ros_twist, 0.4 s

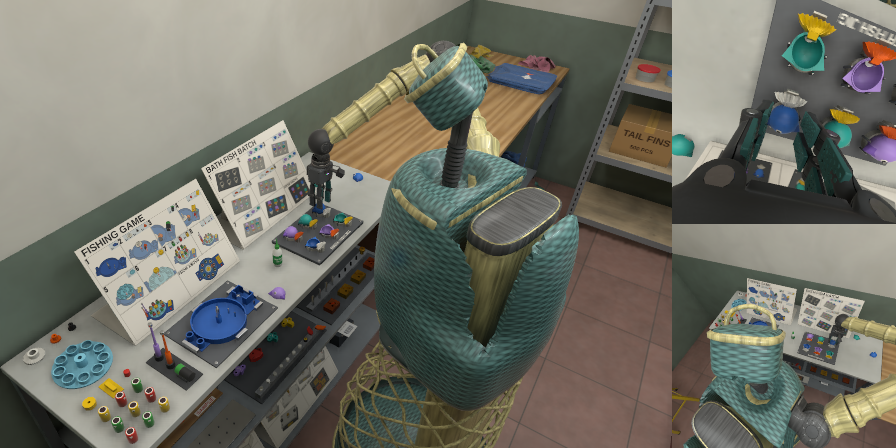R 627 -103 73, 0 0 -100, -27 96 0, 40. Camera -512 903 1137, 57 -55 -61, -67 -74 3

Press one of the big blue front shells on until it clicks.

twist: {linear: {x: 0.000, y: 0.002, z: 0.009}, angular: {x: 0.00, y: 0.00, z: 0.00}}
gripper: {position: 0.000}
